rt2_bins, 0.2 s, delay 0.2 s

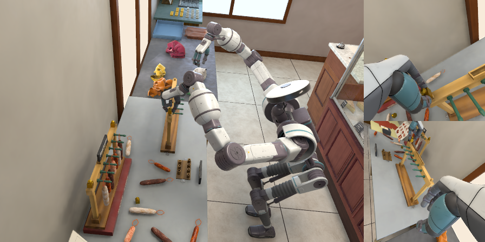R 657 -454 345, 0 0 -100, 70 72 0, 37, tips 22 29 153, 30 87 155, 6 86 154. L 828 111 320, -1 1 -100, -100 -6 1, 6, tips 22 -38 153, 25 -73 154, 9 -56 79. Base. Camera 758 1468 1332, 0 -78 -62, -100 -6 8

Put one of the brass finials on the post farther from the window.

0 128 128 128 128 128 128 176 128 128 128 128 128 128 128 128 128 128 128 126 128 128 128 255 128 128 128 128 128 128 128 128 128 128 128 128
